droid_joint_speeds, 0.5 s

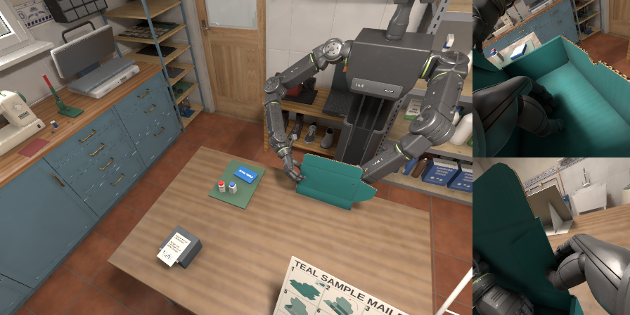R joints 33 51 -60 90 128 -19 -6, 524 -136 995, -7 88 -47, 100 8 0, 0, tips 11 38 100, 16 50 104, 3 50 104, -11 50 103, -23 50 92. L joints 81 3 -146 69 14 23 86, 437 -39 866, -25 -5 -97, -18 98 -1, 20, tips 13 -22 105, 18 -57 105, 3 -52 104, -10 -51 100, -23 -59 91. Torso joints 877. Base. Camera 1219 45 1832, -55 -43 -71, -53 84 -9

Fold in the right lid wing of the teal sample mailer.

[0.08, -0.02, -0.07, -0.04, -0.03, -0.01, 0.10, 1.00, 0.000, 0.006, -0.002, 0.001, -0.002, -0.001, 0.000, -0.005, -0.001, 0.001, -0.004, -0.002, 0.000, -0.003, 0.000, 0.00, 0.00, 0.00, 0.00, 0.00, 0.00, 0.00, 0.68, 0.000, 0.000, 0.000, 0.000, 0.000, 0.000, -0.002, -0.009, 0.001, -0.002, -0.012, 0.000, 0.000, 0.000, 0.000, 0.000, 0.000, 0.000, 0.000]
